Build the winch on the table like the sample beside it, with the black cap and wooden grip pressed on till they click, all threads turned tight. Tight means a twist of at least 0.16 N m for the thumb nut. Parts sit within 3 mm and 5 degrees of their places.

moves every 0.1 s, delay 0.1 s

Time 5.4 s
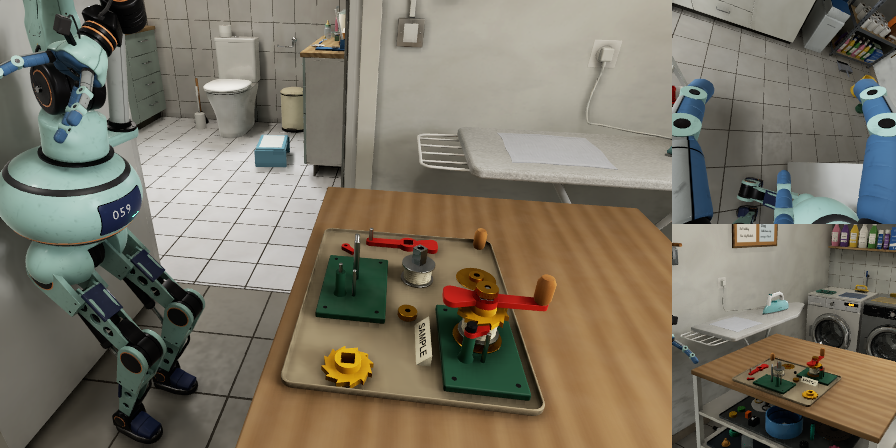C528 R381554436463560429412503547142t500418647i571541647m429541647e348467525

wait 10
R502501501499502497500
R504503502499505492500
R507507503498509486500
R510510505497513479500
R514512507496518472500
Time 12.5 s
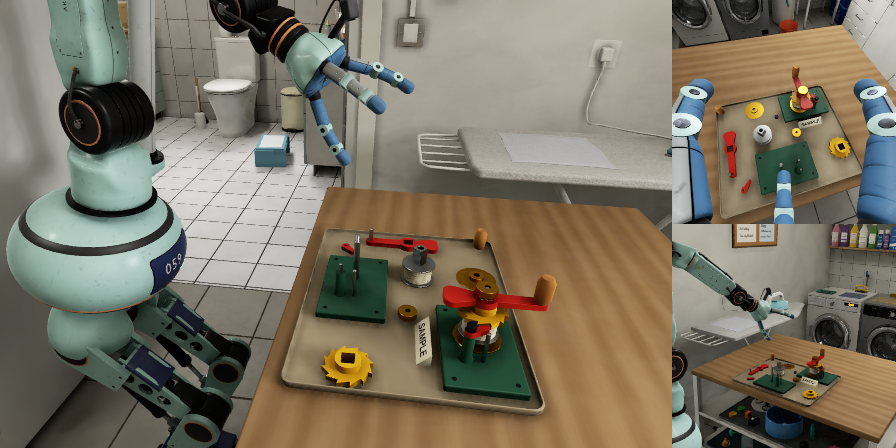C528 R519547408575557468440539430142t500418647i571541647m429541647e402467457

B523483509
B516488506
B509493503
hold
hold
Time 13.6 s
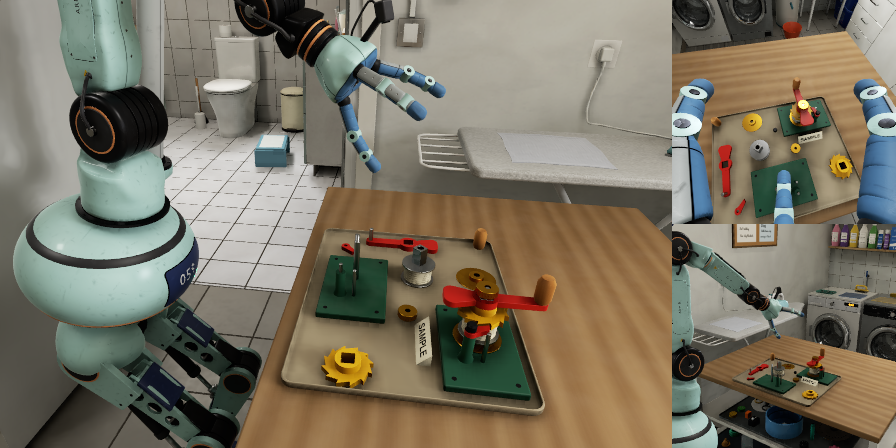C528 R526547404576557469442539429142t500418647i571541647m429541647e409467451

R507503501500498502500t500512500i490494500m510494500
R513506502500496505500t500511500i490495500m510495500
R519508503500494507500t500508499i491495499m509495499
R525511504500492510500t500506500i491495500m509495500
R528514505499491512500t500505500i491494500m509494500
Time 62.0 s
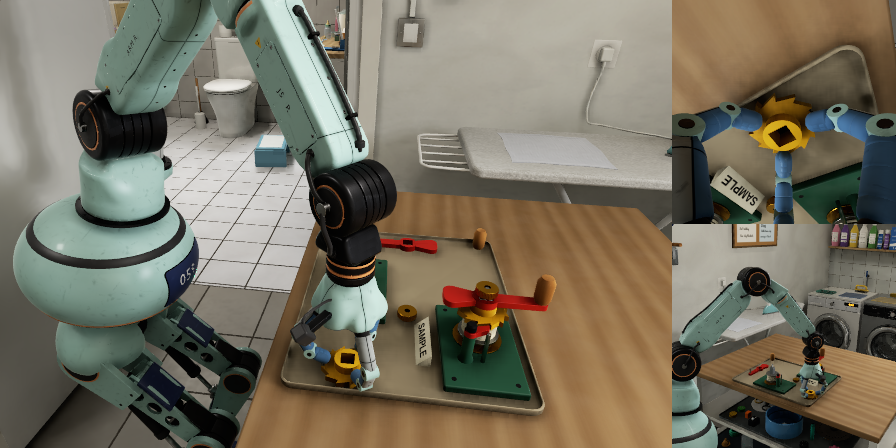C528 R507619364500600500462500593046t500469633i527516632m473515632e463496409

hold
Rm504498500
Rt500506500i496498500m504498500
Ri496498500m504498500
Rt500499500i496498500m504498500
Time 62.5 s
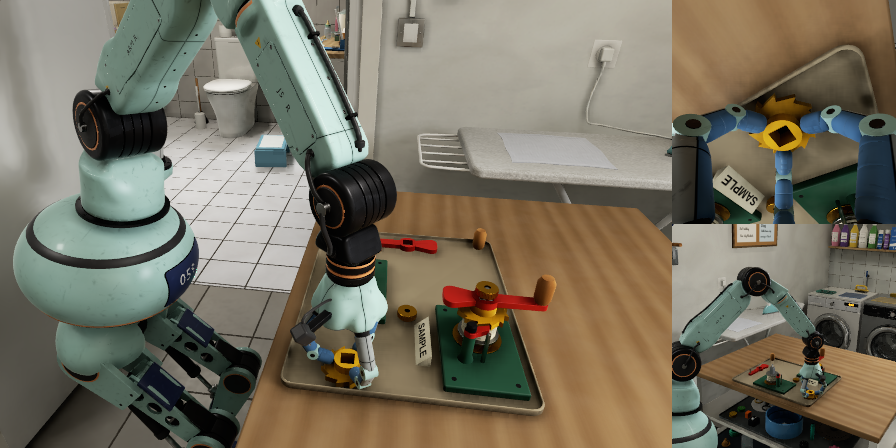C528 R507619364500600500462500593034t500475633i521513633m479512632e463496409

Ri501500500m504498500
R500500500t500501499i498499499m501499499
Rt500505498i494496497m505497497
Rt500508496i490494494m509495494
Rt500506497i492495495m507496495
Rm507496496
Ri493496496m506497497
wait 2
R500495501500502500500
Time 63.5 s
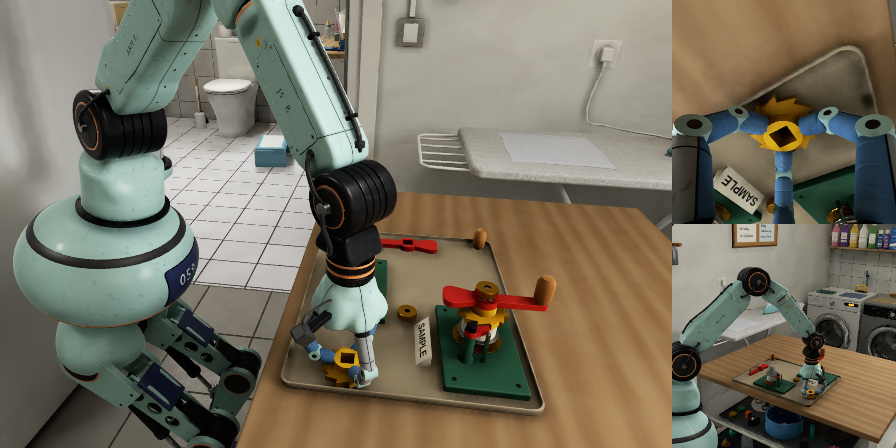C528 R507619364500600500462500593031t500475632i520512632m481511632e463496409

R500489504500504500500
R501480514500512500500
R502473524500522500500i492495496m507496496
R504469535500532500500t500506497i491495495m508496495
R504470543501539500500i490494494m509495494
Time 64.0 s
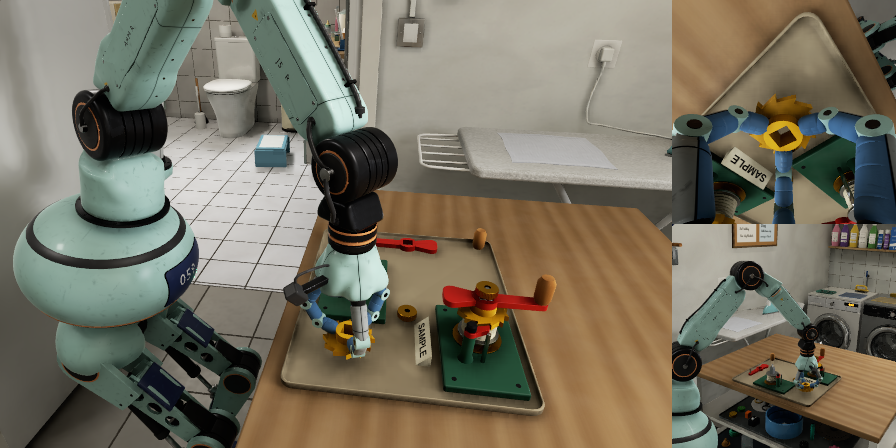C528 R508608374500600499494501600031t500475632i520512632m481511632e459488417

R505472546501542500500t500507496m510495494
R505472547501544500500
R504473547501544500500
R505476547501543500500
R504483544501540500500
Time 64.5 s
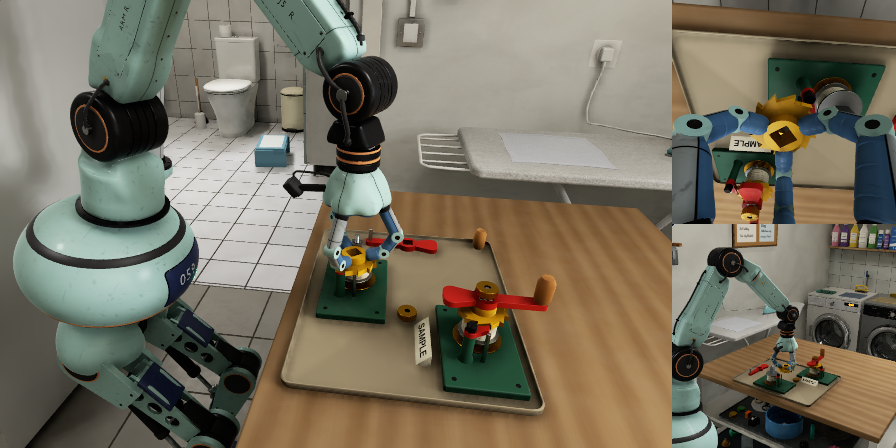C528 R509595397500600499562501578030t500476632i520512632m481511631e451480430

R504489539501536500500
R503496528501526500500
R502500518501517500500
R501501508501508500500
hold
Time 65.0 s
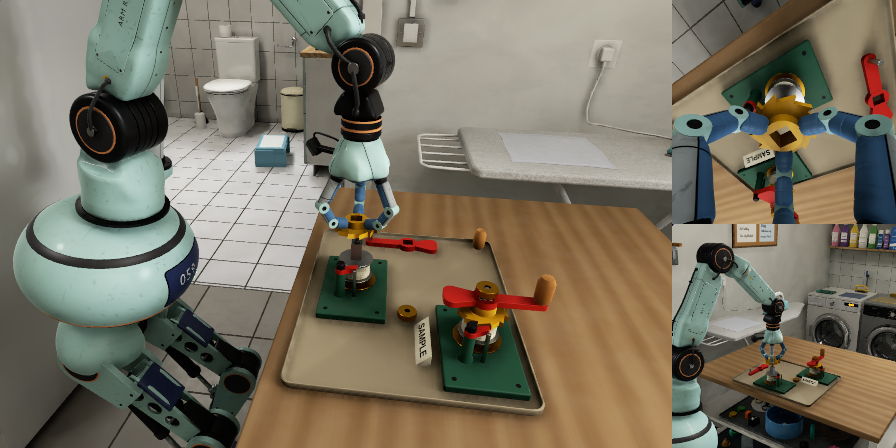C528 R511592413500600499592500538030t500476632i520512632m481511631e446476437

hold
hold
R500501499
R501504499
R500507499
R500509499
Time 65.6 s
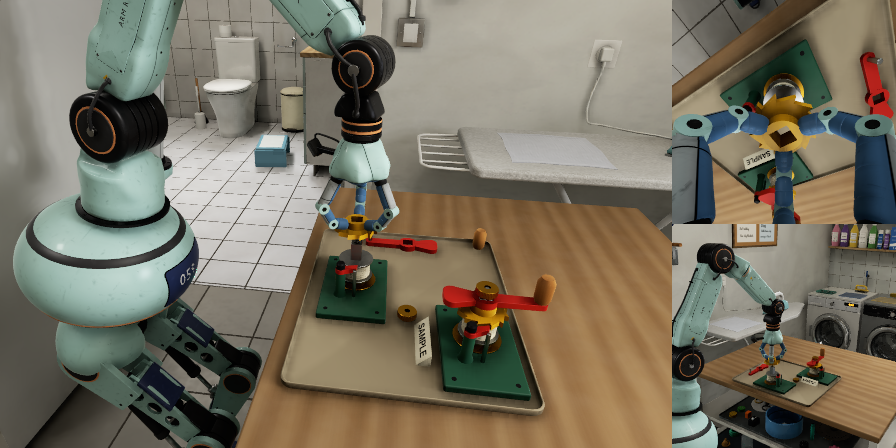C528 R511593413500600500592500538030t500476632i520512632m481511631e448477437

R500510500
R500510500
R500508500
R500506500
R500503500
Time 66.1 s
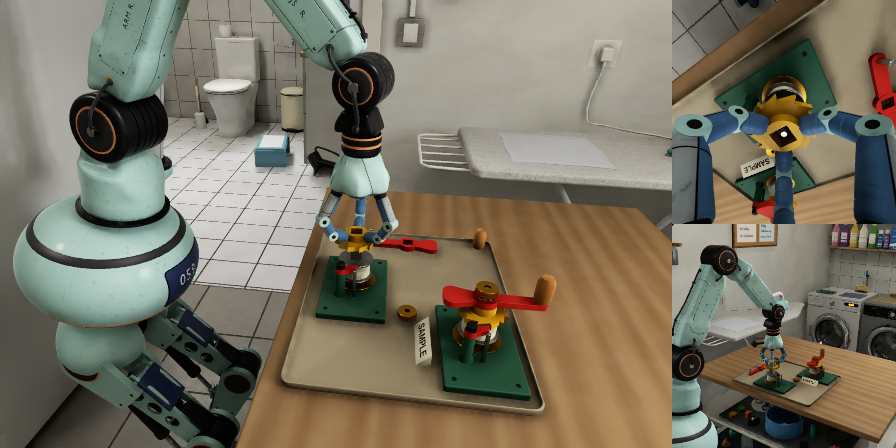C528 R511598412500600500592500538030t500476632i520512632m481511631e450478436

hold
hold
R500502500
R500506500
R499511500
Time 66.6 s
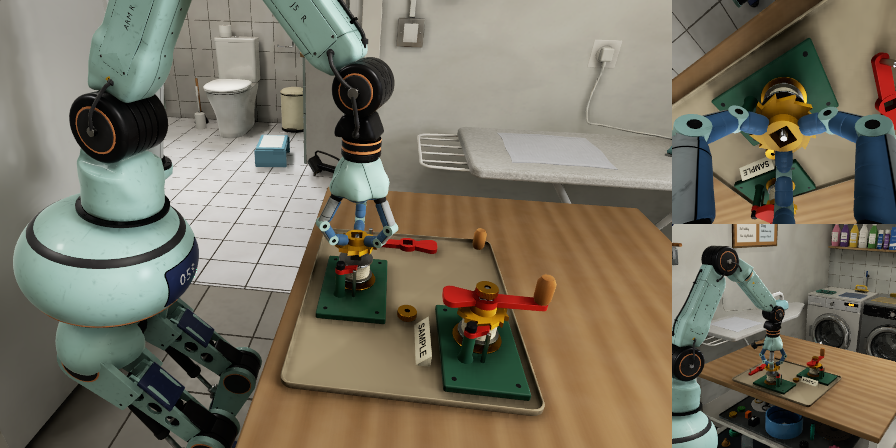C528 R511600412500600500592500538030t500476632i520512632m481511631e452479435

R499513500i489494493m509495495
R500512500
R500508500
hold
hold
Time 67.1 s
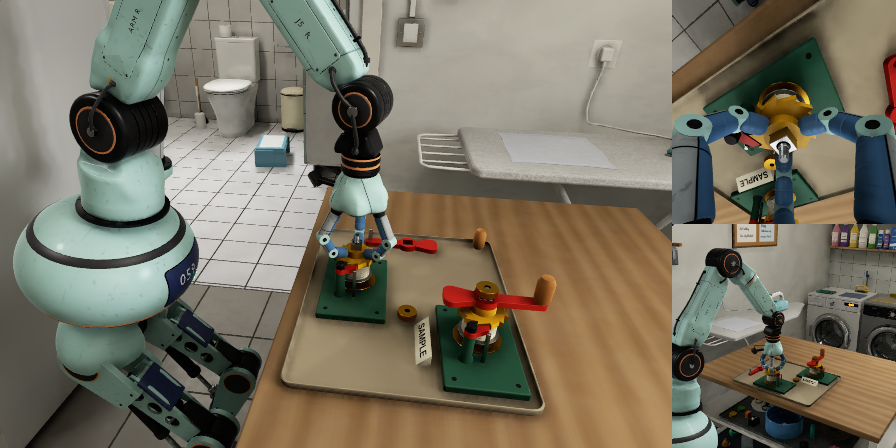C528 R511606412500600500592500538030t500476632i520512632m481511632e455481434

R500501500t500505498i492495496m507497497
Rt500502499i497498499m503499499
Rt500499500i501500500m499500500
Rt500497500i503502500m497501500
Rt500495500i504502500m496502500
hold
Rt500498500i503502500
hold
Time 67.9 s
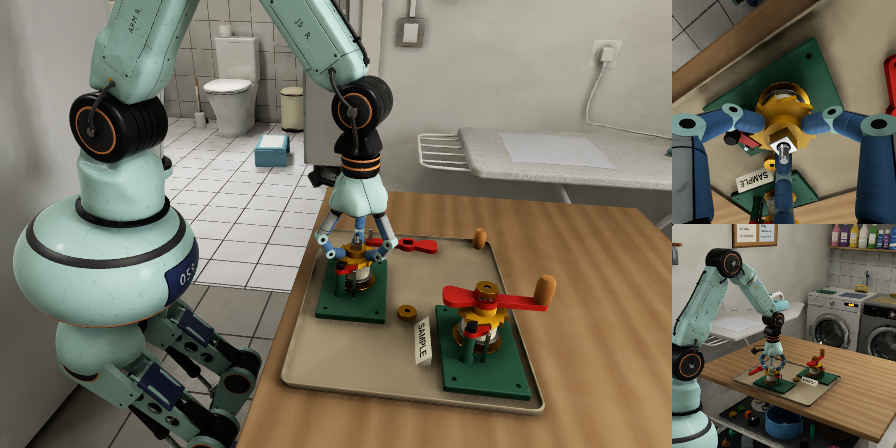C528 R511606412500600500592500538040t500470632i524514632m477513632e455481434

R500499500t500497502i506503502m496503502
R500492501i506503503m495503502
R502485502500502500500i505502502
R507478508500507500500i501500501
R514476517500514500500m499501500
R524486528500523500500
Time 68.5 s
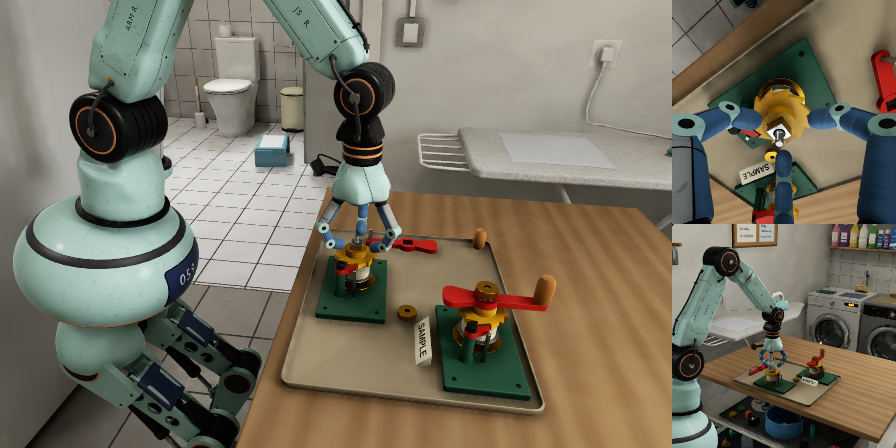C528 R513600414500600500594500534049t500468634i529517634m472516634e452479436

R532500536501530500500
R536513541501534500500
R537521542501535500500
R536524541501534499500
R531524537500531499500
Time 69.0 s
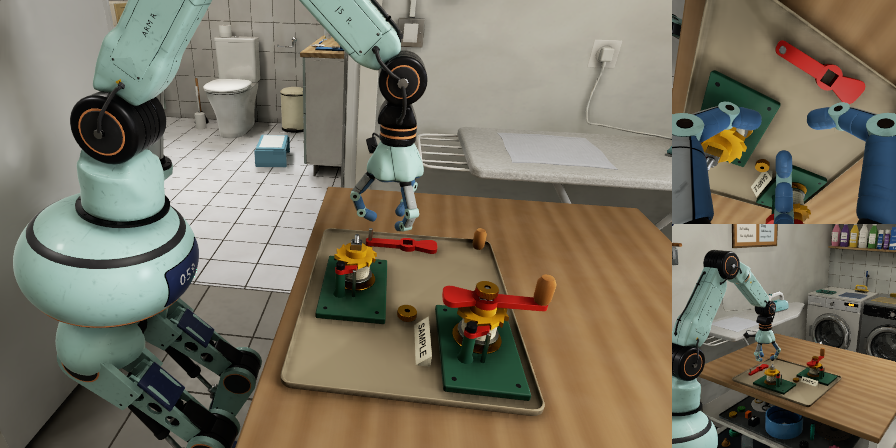C528 R531602435499600500596501473049t500468634i528516634m472516634e465487442

R522519527500523499500
R514512516501513499500
R507505506501506499500
R502502502
hold
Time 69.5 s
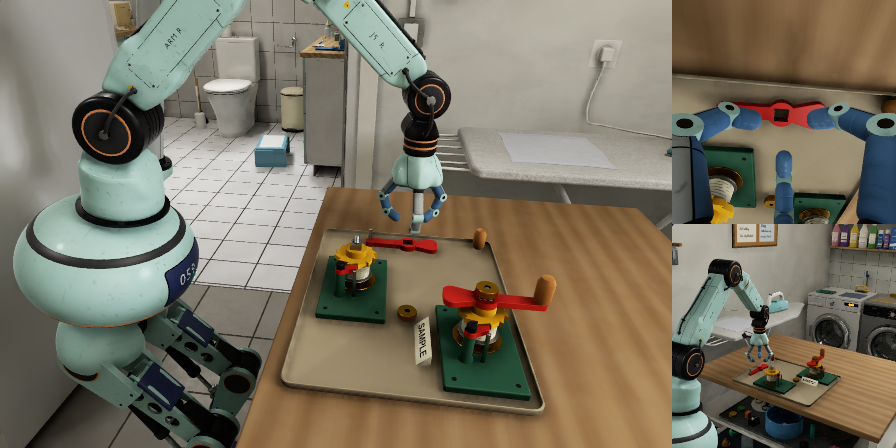C528 R540609445500600500584500446049t500468634i528516634m472516634e472493445

hold
R499505499
R498512499
R498520499
R498524499500499500500
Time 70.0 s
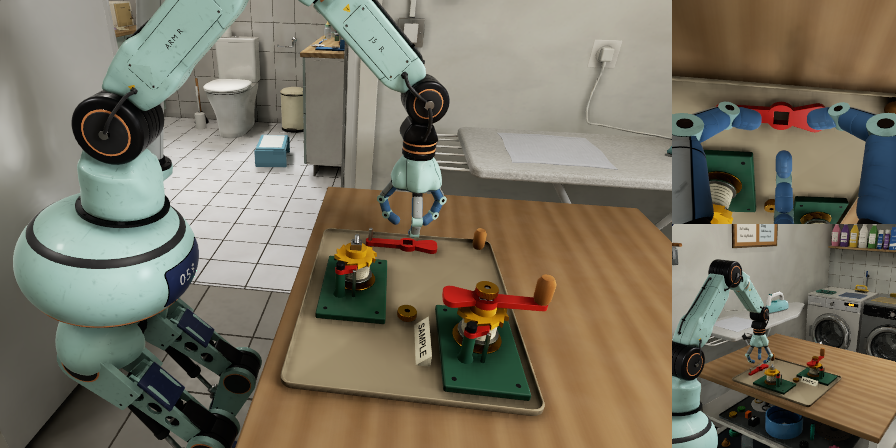C528 R539613445500600500584500446049t500468634i528516634m472516634e474495445

R499521499
R500514500
R500507500
hold
hold
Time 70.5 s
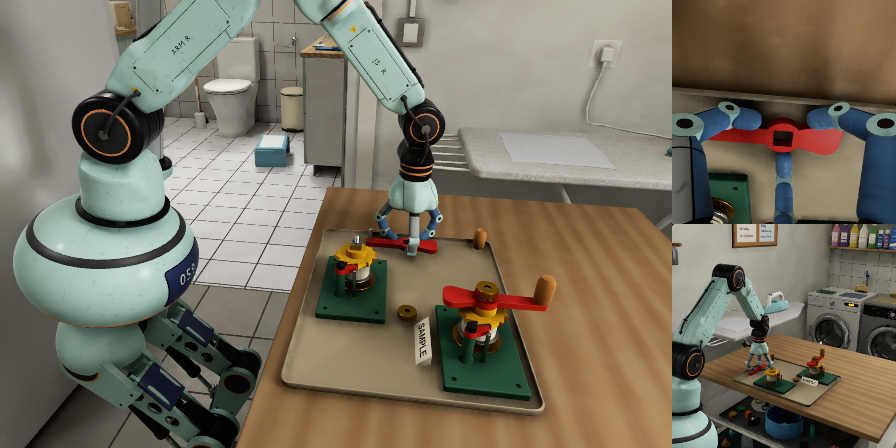C528 R539621445500600500585500447049t500468634i528516634m472516634e477498445

Rt500505499i496498498m504498499
hold
Rt500504499
Ri495497500m505497500
Rm501500500
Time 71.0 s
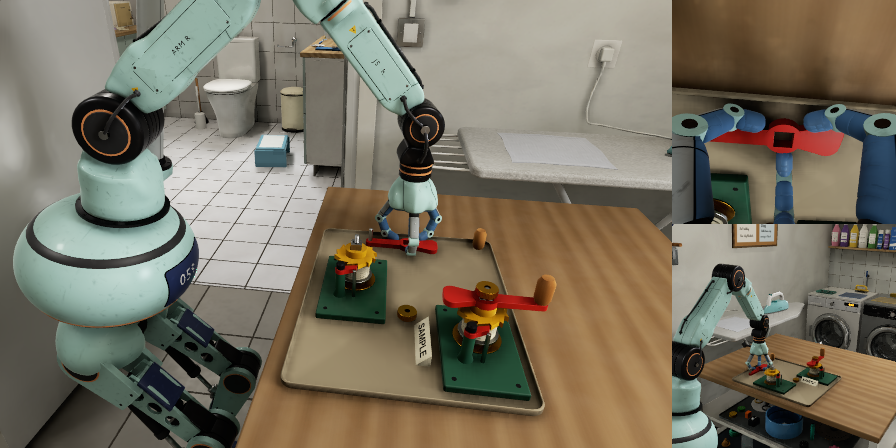C528 R539621445500600500585500447041t500472633i525514632m475515633e477498445

Rt500507500i496498500
Rt500506500i495498500m500500499
Ri495498500
Rt500503500i495498500
Rt500503499i495497499
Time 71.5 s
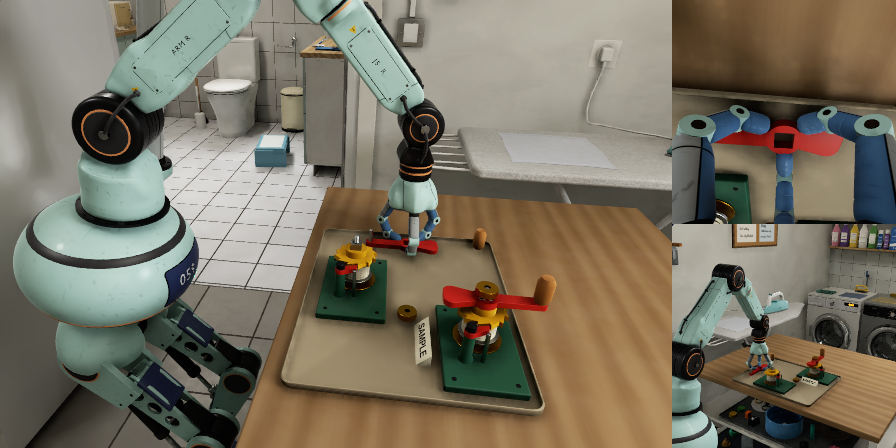C528 R539621445500600500585500447035t500477633i519511633m474516633e477498445

Rt500503499i495497499m501499499
Rt500503499i495497499m498500500
Rt500503500i499501500
Rt500498500i499500499
Rt500501498i495498497m506497498
Rt500504496i491495494m511495495
Rt500505497m509495496
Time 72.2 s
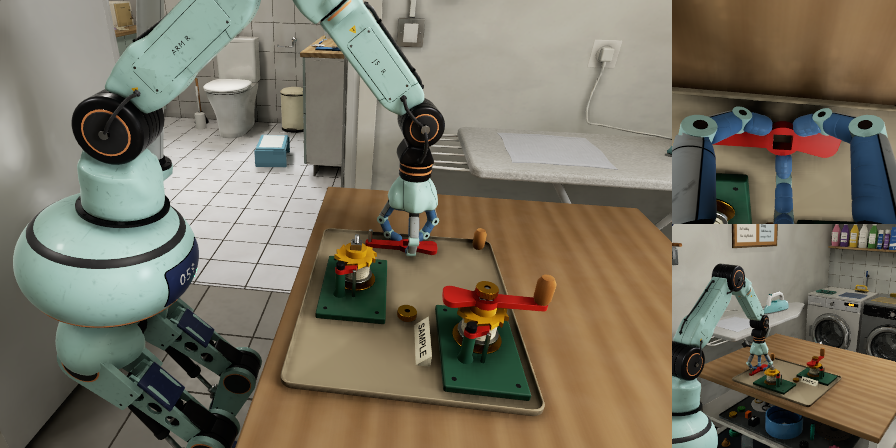C528 R539621445500600500585500447031t500479632i516508632m472516633e477498445

Rt500503498i493497496m507497497
Rt500504498m507496497
Ri492497495
hold
R500498500
R499493499500499500500
R497486497500496500500
R492474491500488500500
R486462484500478500500i492496495m509496496
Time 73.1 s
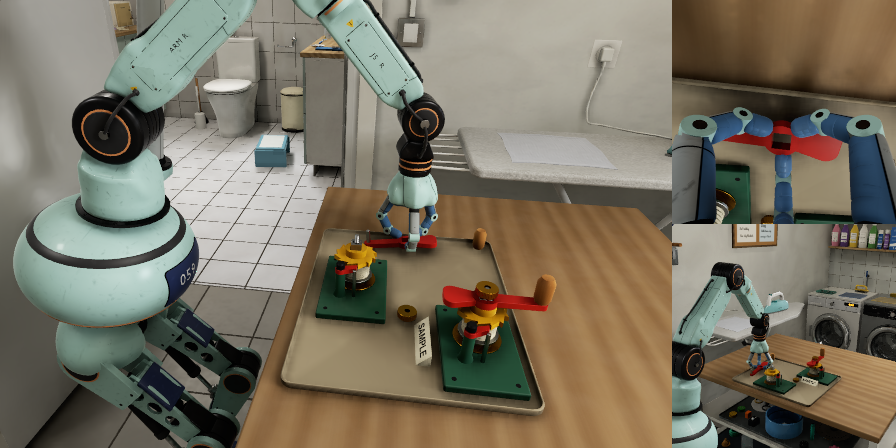C528 R538617444500600500587500451030t500479632i515508632m473515633e475496445

R479456477500468500500t500505497i491496494m510495495
R474457472500460500500t500506497i490495494m512495495
R472463469499457500500i489496493m511495495
R471471469499457500500
R471482469499456500500t500506496
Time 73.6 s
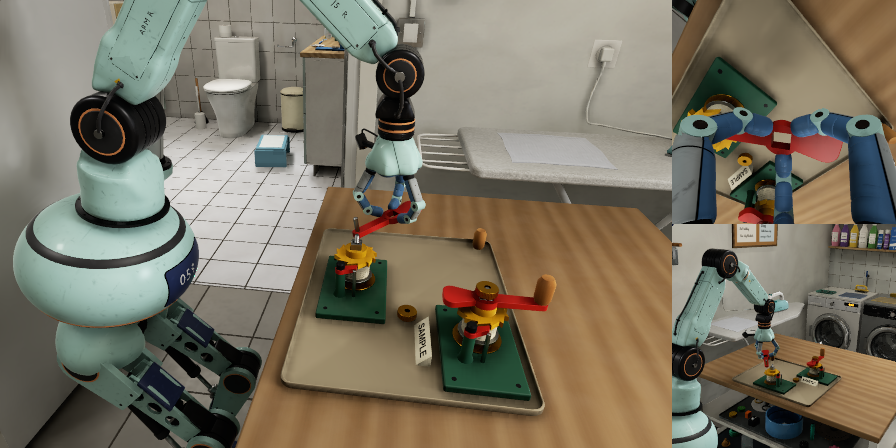C528 R524594429501600501597499524029t500479632i515508632m473515632e454480440

R471493469499456500500
R474500470499459500500i495495497m513494494
R477503473499463501500t500505499i496496499m508496497
R483503481499473501500t500504500i497497500
R489502489500484500500t500499504i502501506m500500505
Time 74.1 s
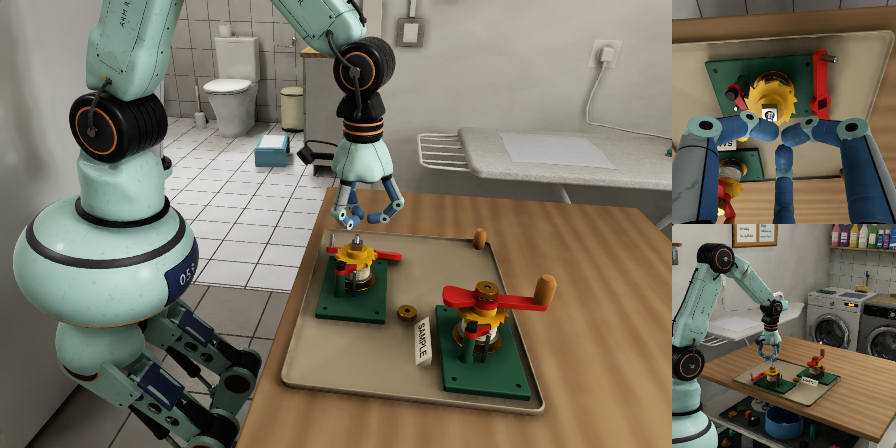C528 R511593415501600501561498579009t500486629i505503627m485509628e447477438

R496501496500493500500t500500504i502501506
Rt500501503i501500505m500500504
Rt500504501i498499502m503498501
R500500500t500505500m504498500
Rt500505500m504497500
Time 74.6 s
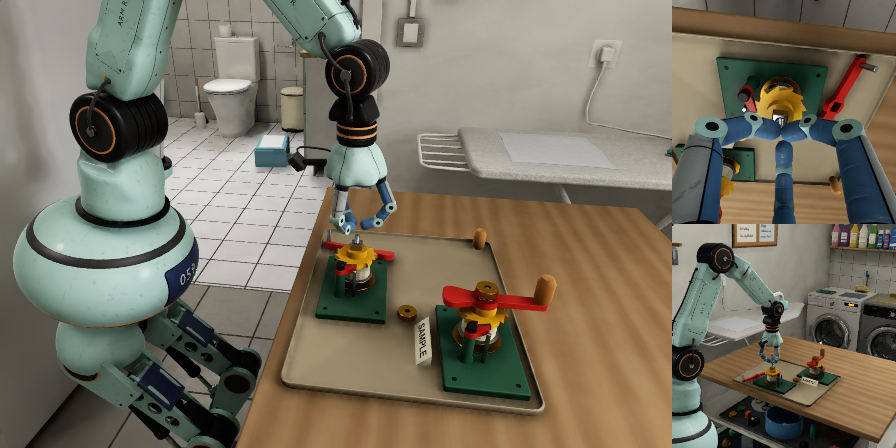C528 R510594413501600501553498585005t500489633i505503633m486508633e446476437

Rt500505500m504497500
R501497501500502500500t500487501i515508499m493504500
R501491504499507500500t500476500i524513500m483510501
R502489508497515501500t500477500
R504493514496525501500
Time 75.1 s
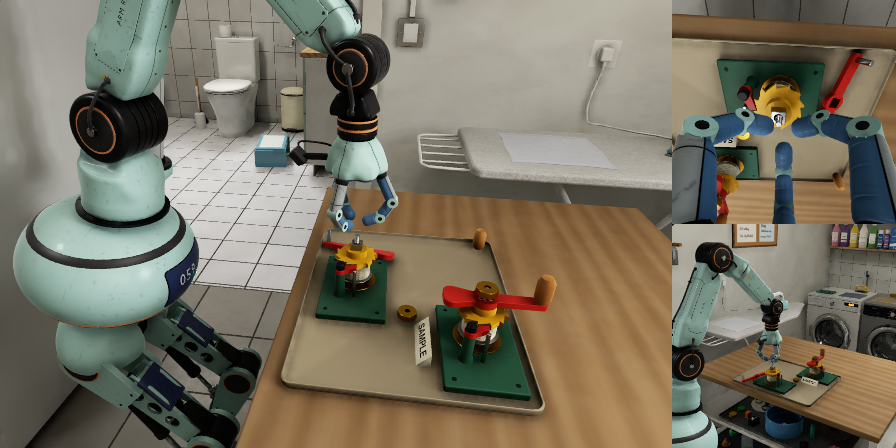C528 R510591414501600500560500580031t500475634i519511633m479512633e445476438

R506501518494532501500
R506508519493536500500
R507513520493538499500
R507517521493539497500
R507519521492539496500
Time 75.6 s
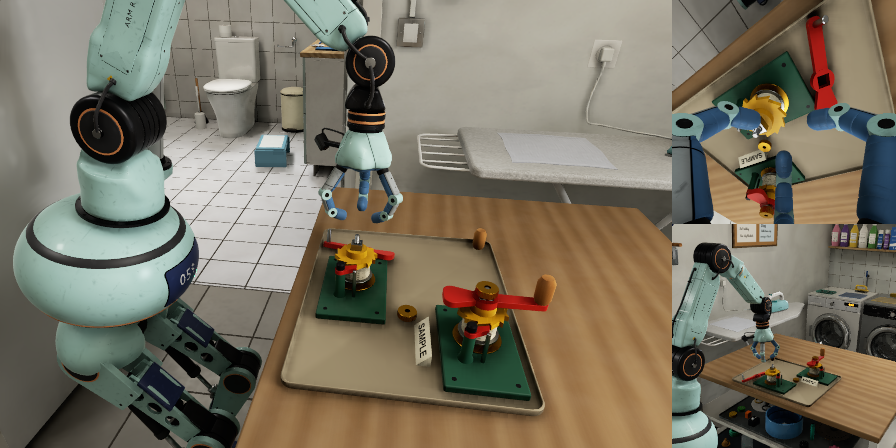C528 R513594424497599488596507529050t500467634i528517634m471516634e448476441

R506519521491539496500
R506519521491539495500
R506519520491538493500
R506519520491537492500
R505518519492534492500
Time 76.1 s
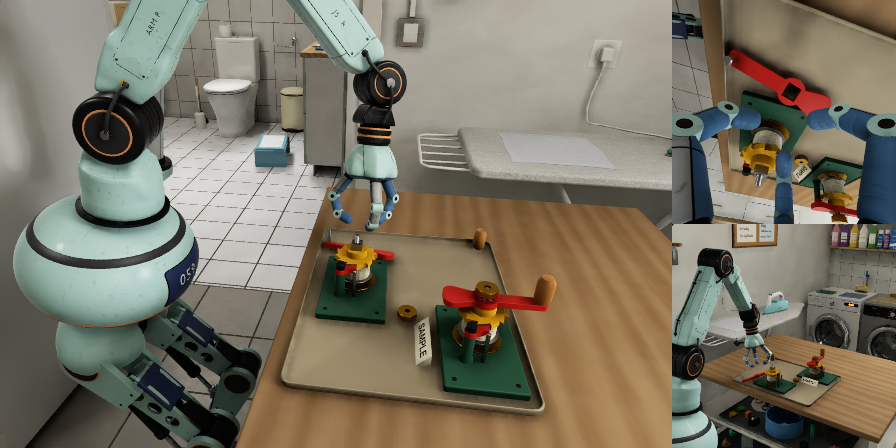C528 R517605435492596473588493452050t500467634i528517634m471516634e461484448

R505515515493527493500
R503510509495518495500
R501506505498510497500
R500502502499504499500
hold
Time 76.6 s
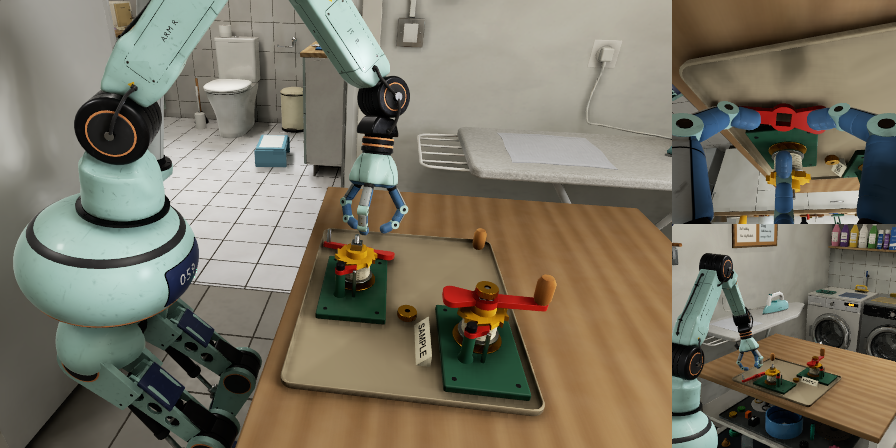C528 R518610440491594467569482429050t500467634i528517634m471516634e466487451

hold
R500505497501500500500
R500510494
R499516492
R498520491501501500500
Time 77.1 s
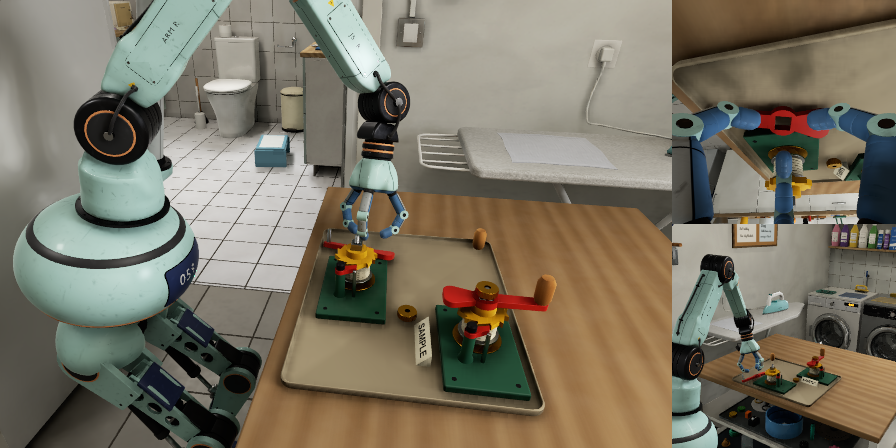C528 R518614438490594468568483429050t500467634i528517634m471516634e468489450

R498518493
R498512495500500500500
R499506498
hold
R500502499t500505500i496497500m504498499
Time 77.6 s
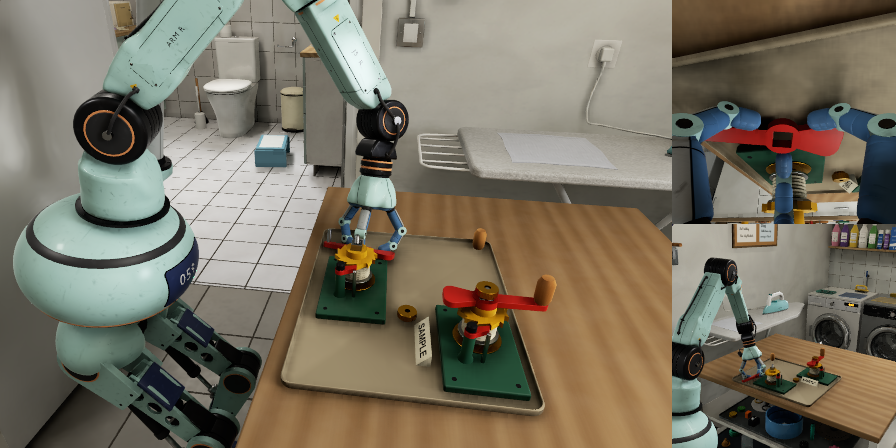C528 R517620436490594469568483428050t500467633i528517633m471516634e471492450

hold
Rm504498499
Ri495497500m505497500
Rm501500500
Rt500504500i495497500
Rt500506500i495497499m500500499
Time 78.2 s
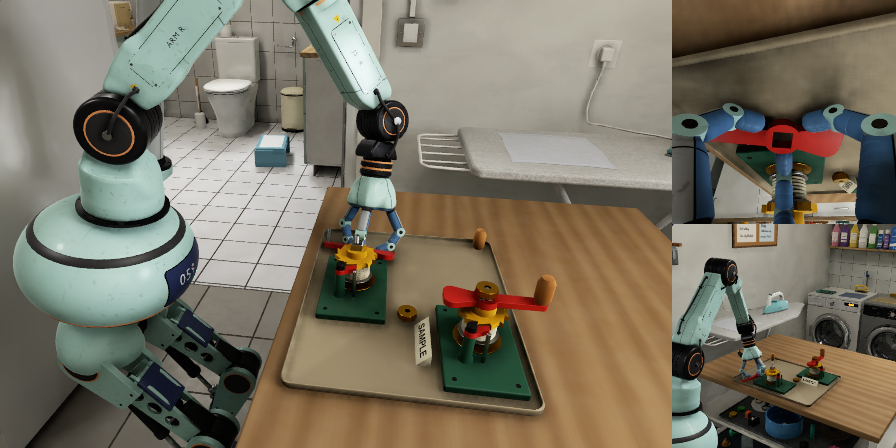C528 R517620436490594469568483428041t500471633i524513633m475515634e471492450

Ri495497499
Ri495497499
Rt500503500i495498500
Rt500503500i495498500
Rt500498500i495498500
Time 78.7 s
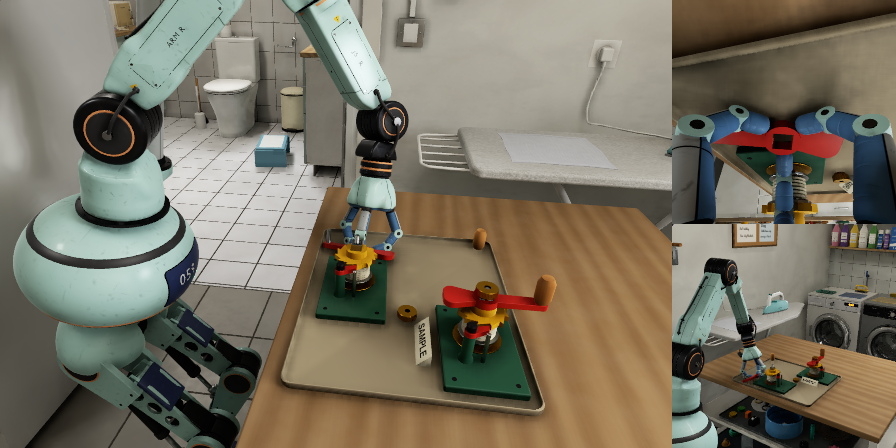C528 R517620436490594469568483428034t500476633i519510633m474515633e471492450

Ri494498500
Rt500499500i498500499
Rt500504498i494498496m506497497
Rt500507497i490496493m511494495
Rt500509495i487495491m514492492
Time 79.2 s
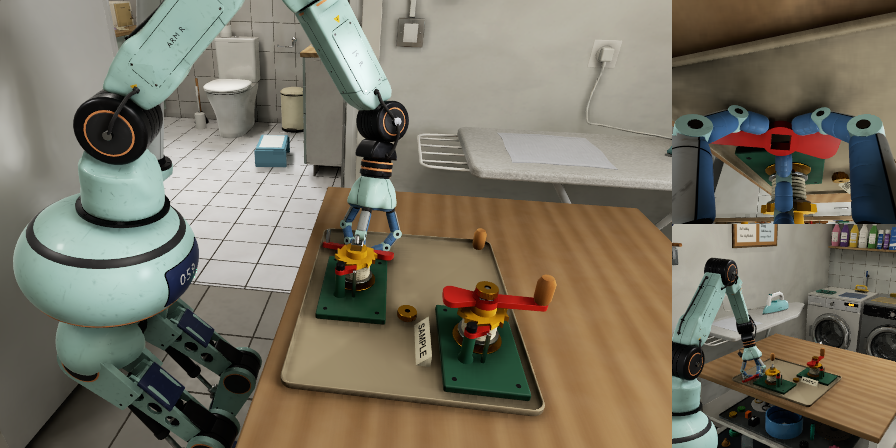C528 R517620436490594469568483429031t500477632i516507633m474515633e471492450

Rt500507496m513493493
Rt500504498i492498495m509495496
hold
hold
R500495500
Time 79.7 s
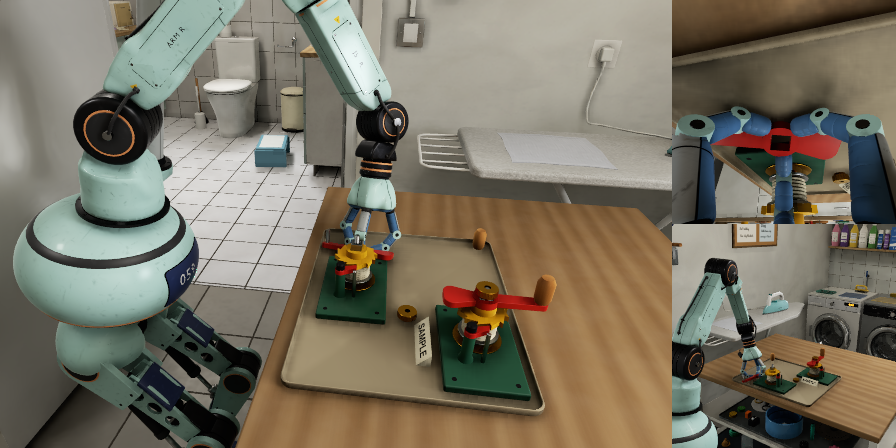C528 R517620436490594468568483429030t500478632i515507632m474515632e471492450

R500489500
R500480500
R500472500501500500500
R500466500503500499500t500505497i491497495m511495495
R499463499505498499500t500506497i490497494m512494494
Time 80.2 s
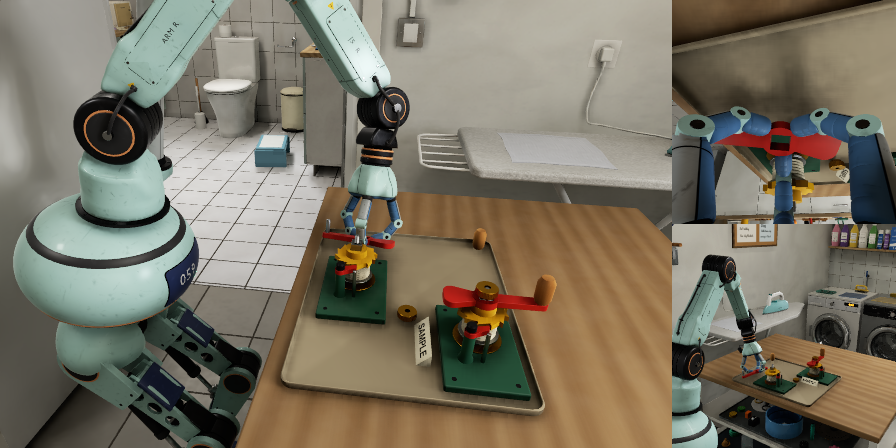C528 R517611436491595470568484428030t500478632i515507632m474514633e464486449

R498464496508492500500t500507496i489496493m513493493
R498466492510485501500
R496474487511474502500
R495481483511464503500
R494490481510458503500
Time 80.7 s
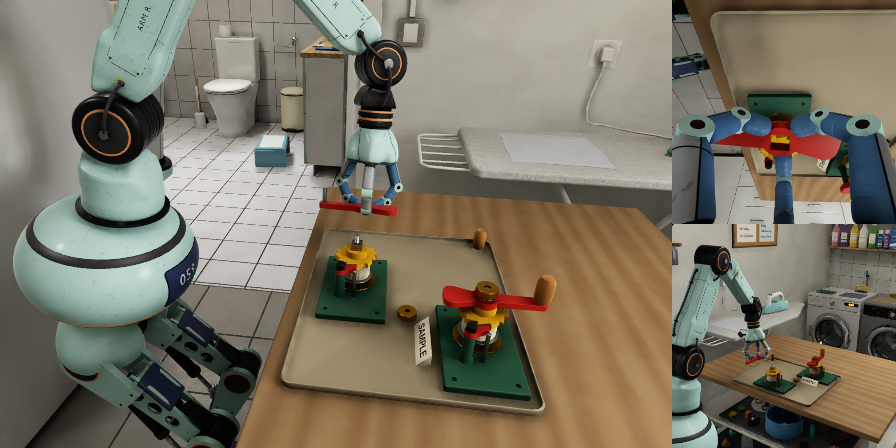C528 R516594432496599485587496451030t500478632i515507632m474514632e450477444

R493496480509455502500
R493499479508453501500
R493499479506452500500
R493500480503453500500
R493500481501454501500
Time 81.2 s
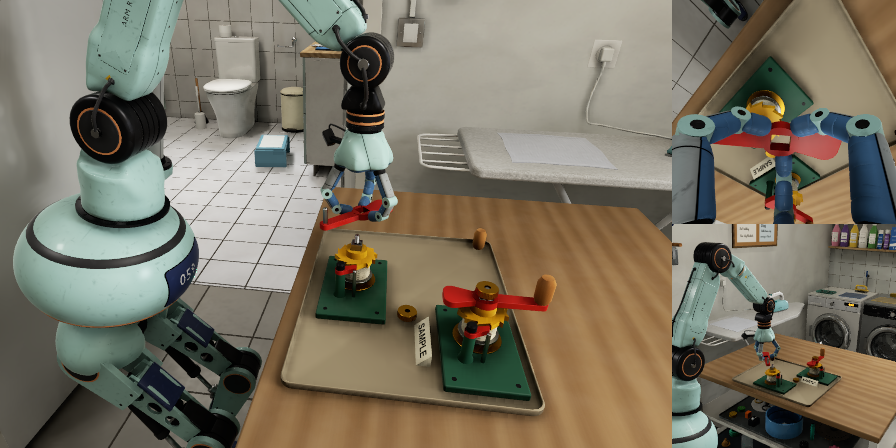C528 R512592421500600499594500533030t500478632i515507632m474514632e446476439

R494502482500457501500
R495503485499464500500
R496503489499474500500
R498502494499484500500
R499501497
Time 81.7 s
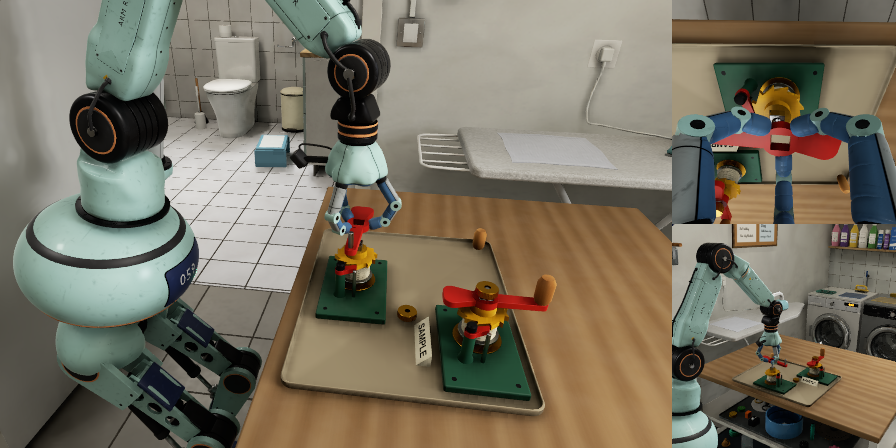C528 R510594414500600500555500583030t500478632i515507632m474514632e447476437

R500500499500498500500
R500499500
hold
R500500500
R500504500
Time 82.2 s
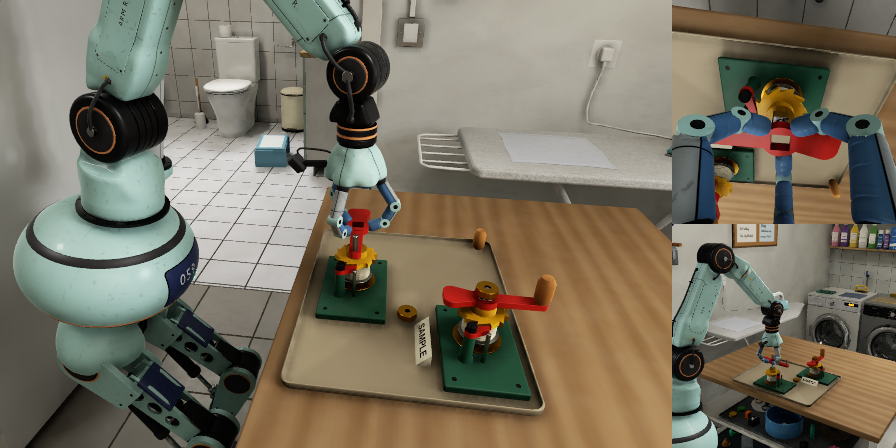C528 R510594413500600500552500586030t500478632i515507632m474514632e447476437

R499508500
R499511500
R500511500
R500510500
R500508500
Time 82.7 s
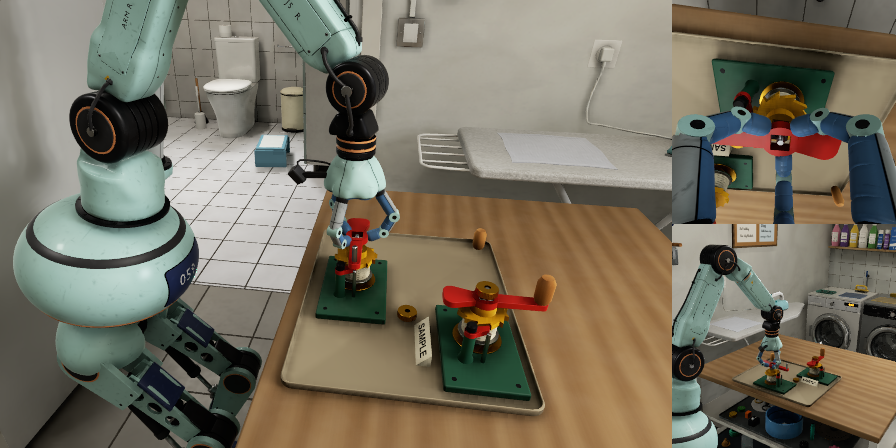C528 R509600413500600500552500586030t500478632i515507632m474514632e450478436

R500507500
R500507500
R500504500
hold
hold
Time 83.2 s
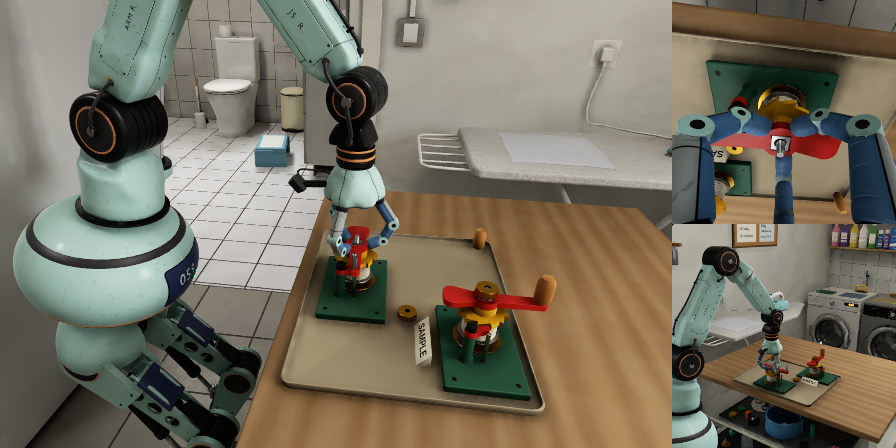C528 R509603413500600500552500586030t500478631i515507632m474515632e452479435

R500502500t500504498i494498497m507496497
Rt500500501i499500500m501500500
Rt500498500i502501500m498501500
Rt500495500i504502500m497502502
Rt500492501i512508500m494503506
Rt500492501i512509500m494503507
Rt500496501i508506501m499501502
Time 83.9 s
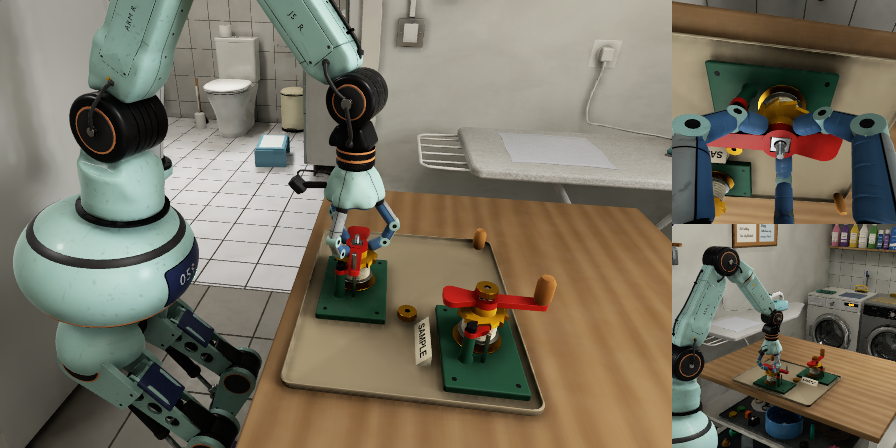C528 R509603413500600500552500586043t500472632i522511632m469517636e452479435

Rm504498495
R500497500i500501500m506497494
R500493500
R502486498500499500500t500503500i496498500m504498499
R505477494500498500500m504498500
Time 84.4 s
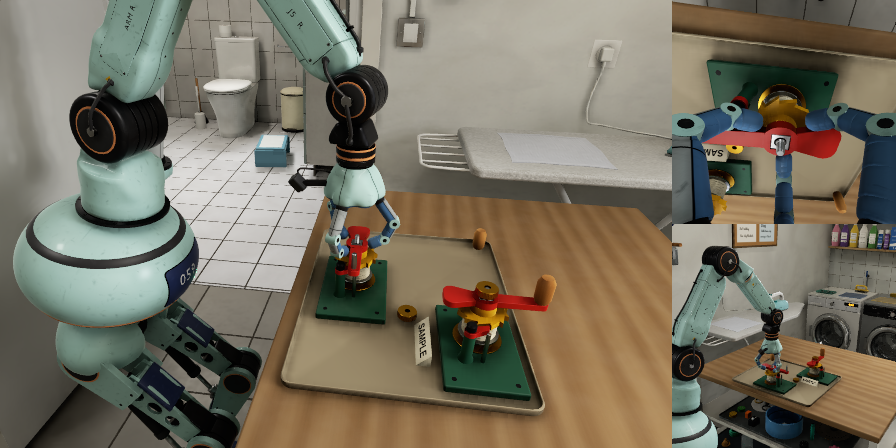C528 R510601413500600500552500586046t500469633i527515632m473516633e450478436

R512476486500496500500t500502500
R520484478500494500500t500502500
R527499472500493501500
R531516467500492500500
R531530467500491500500
